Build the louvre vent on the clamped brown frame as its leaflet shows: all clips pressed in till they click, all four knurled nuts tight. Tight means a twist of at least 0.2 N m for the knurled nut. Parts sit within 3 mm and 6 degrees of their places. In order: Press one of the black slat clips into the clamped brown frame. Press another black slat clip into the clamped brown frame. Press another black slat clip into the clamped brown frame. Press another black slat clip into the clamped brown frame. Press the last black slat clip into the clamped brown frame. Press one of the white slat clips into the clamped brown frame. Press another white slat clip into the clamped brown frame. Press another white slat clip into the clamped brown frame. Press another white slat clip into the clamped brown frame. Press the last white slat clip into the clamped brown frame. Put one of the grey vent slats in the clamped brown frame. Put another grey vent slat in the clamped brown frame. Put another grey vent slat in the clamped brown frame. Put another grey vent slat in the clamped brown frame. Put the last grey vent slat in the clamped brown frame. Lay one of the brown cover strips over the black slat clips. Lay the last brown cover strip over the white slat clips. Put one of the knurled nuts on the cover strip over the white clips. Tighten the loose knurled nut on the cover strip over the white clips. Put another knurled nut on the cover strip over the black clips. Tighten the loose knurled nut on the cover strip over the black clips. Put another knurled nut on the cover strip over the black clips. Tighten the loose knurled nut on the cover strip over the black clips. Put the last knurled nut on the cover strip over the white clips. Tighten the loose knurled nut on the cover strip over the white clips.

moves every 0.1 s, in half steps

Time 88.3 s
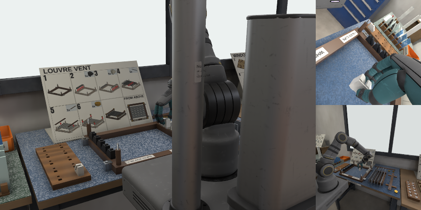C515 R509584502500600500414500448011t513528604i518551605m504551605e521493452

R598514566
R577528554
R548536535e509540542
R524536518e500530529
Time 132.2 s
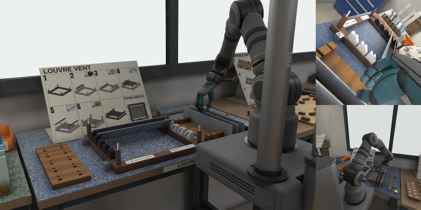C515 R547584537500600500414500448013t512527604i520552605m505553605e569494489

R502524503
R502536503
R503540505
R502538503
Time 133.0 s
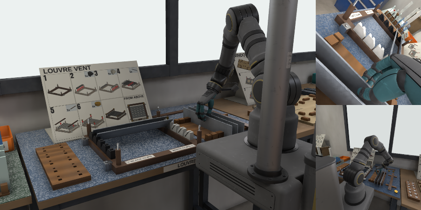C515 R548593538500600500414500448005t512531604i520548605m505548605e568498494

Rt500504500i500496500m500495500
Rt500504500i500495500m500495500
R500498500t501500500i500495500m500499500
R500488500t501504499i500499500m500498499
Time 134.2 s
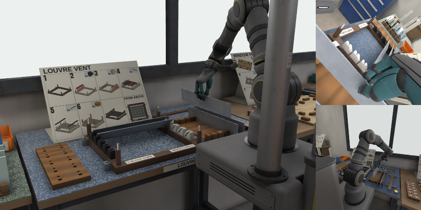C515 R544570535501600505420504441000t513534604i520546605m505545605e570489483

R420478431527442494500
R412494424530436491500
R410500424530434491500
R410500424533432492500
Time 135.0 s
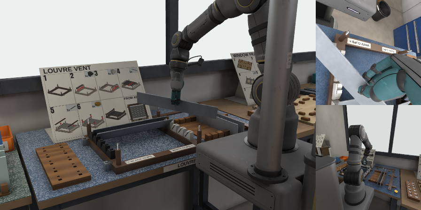C515 R517569513494593537477535409000t513534604i520546605m505545605e568483466

R411502422533432492500
R411502422533432492500
R413502426532432493500
R418504430532434493500
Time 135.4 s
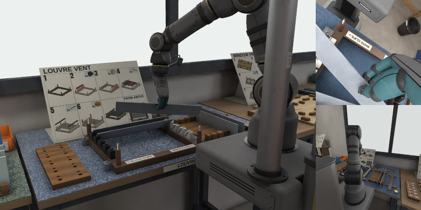C515 R500569499479584550518554417000t513534604i520546605m505545605e565483462

R426510437529438493500
R444524449521454495500
R459540465513470498500
R479546483507486500500t500510496i498494497e469512497
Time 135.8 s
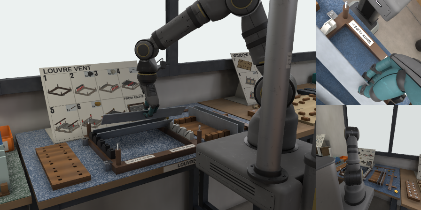C515 R490574491469579553539562432000t513534604i520546605m505545605e559485461

R492544491
R499528498
hold
hold
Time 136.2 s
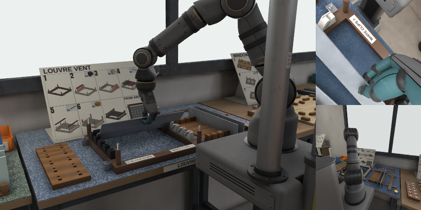C515 R489578490468578554540562433000t512534604i519546605m505545605e556486461

hold
hold
hold
hold
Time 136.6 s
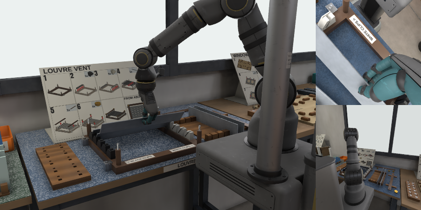C515 R489578490468578554540562433000t512534604i519545605m505545605e556486461

R504498502
hold
hold
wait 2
R501504502501496502500
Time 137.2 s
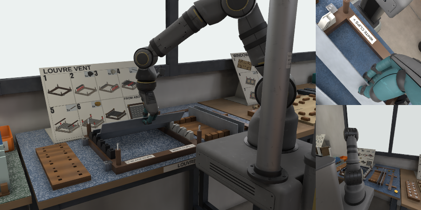C515 R490578491468578554540562433000t512534604i519545605m505545605e556486461

R501510502505492504500
R502516503507488507500
R503520501508486509500
R504522499507488507500t499510496i500494498m500495498
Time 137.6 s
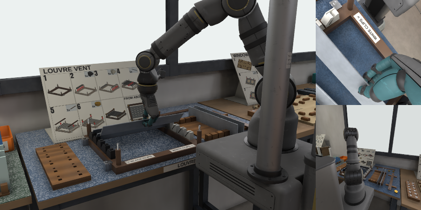C515 R490581491463575554542566437000t512534604i519545605m505545605e556486461

R504520499506490506500
R503520501502494503500
R501518504
R497518507
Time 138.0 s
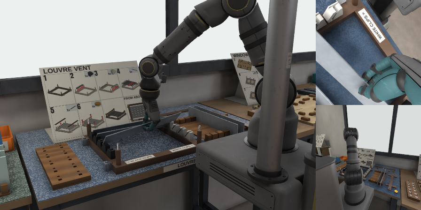C515 R490584491459573554543568441000t512534604i520545605m505545605e556486461

R497514509
hold
R499504506
hold
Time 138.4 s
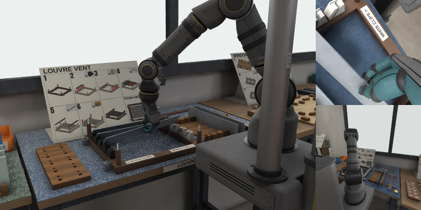C515 R489586492458573554543568440000t512534604i521545605m505545605e554487462

hold
hold
R501490502
R503480501
R503468498t501511497i498496499m500493497
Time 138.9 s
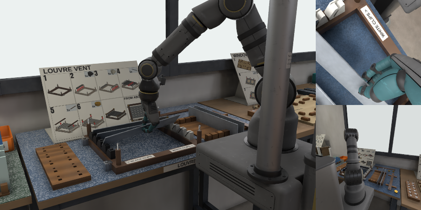C515 R489585492458573554543568440000t512534604i521545605m505545605e555487462

R505462497
R504464495
R504468495
Rt500510496i499494498m499494497
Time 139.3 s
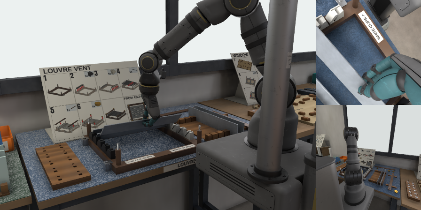C515 R489580491458573554543568440000t513534605i520546605m506545605e558485460

R502488499
hold
hold
hold
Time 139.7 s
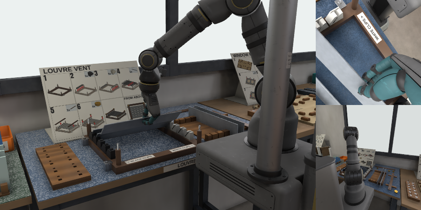C515 R490579491458573554543568440000t512534604i520545605m505545605e559485460

R503508501503504501500
R503518501505506504500
R504526499505506504500
R504526499505504504500
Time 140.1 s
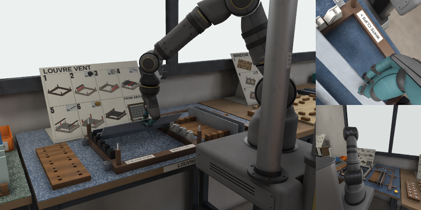C515 R490581491459572556540570441000t512534604i520545605m505545605e558485460

R502524499
R499522503
R497518507
R497514509
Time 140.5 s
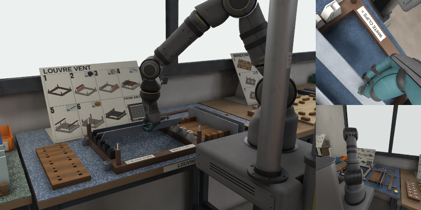C515 R490585491459571558539571441000t512534604i520545605m505545605e556486460

R498508508
R499504506
hold
hold
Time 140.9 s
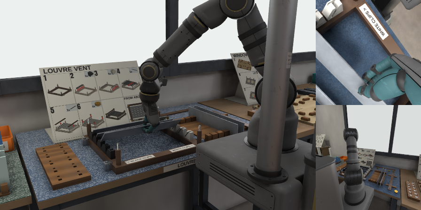C515 R489586492459570558539571441000t512534604i520545605m505545605e555486461

hold
R505498504500502500500
R506498506500504500500
R504502509
R500506510502504499500
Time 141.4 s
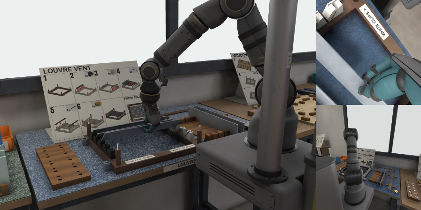C515 R490586492460570558538571441000t512534604i520545605m505545605e555486461

R495508511501504497500
R492510510502504496500
R492512513
R490516514502504499500
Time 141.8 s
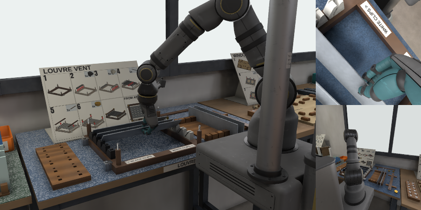C515 R488588494462571560539571441000t512534604i520545605m505545605e552488462

R490518517502502499500
R491518518
R493514514
hold
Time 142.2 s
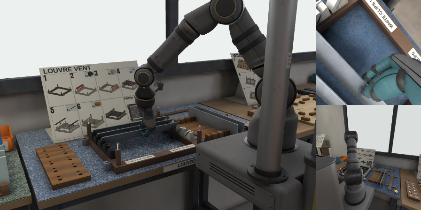C515 R487591496463571561538571441000t512534604i520545605m505545605e549490463

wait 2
Rt500508497i499496498m500496498
Rt500503499i500499499m500499499
Rt500499500i500501500m500501500
Rt500499500i500501500m500501500
Rt500498500i500502500m500502500
Rt500498500i500503500m500502500
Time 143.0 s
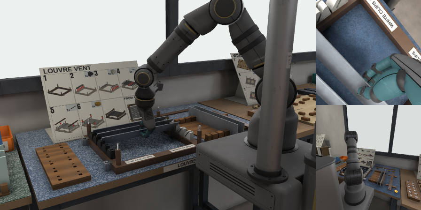C515 R486591496463570561538571441002t512532605i520547605m505546605e549490464

Rt500495500i500506500m500506500
hold
Ri500503500
hold
R503498501
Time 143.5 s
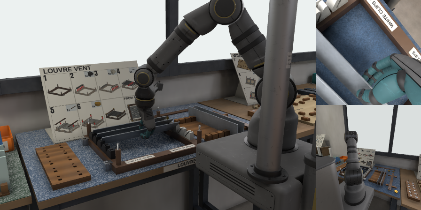C515 R486591497463570561538571441013t512527604i520552605m505552605e549490464

R506488494
R510476486500502500500
R514458478497506499500
R519442478492514503500
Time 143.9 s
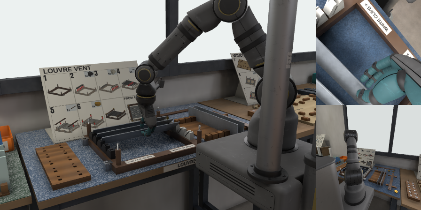C515 R488588495464571561538571441013t512527604i520552605m505552605e551489462

R527430494483528504500
R540430516476542507500
R561446543468556507500
R580464564463564510500
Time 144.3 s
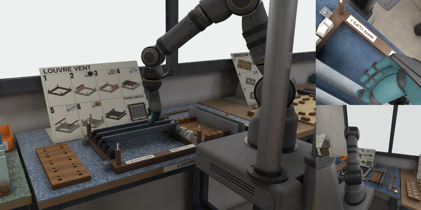C515 R495577497476578558518562424013t512527604i520552605m505552605e560485461

R597480579461568510500
R605486588461568510500
R609492590461568510500
R609494590461568510500
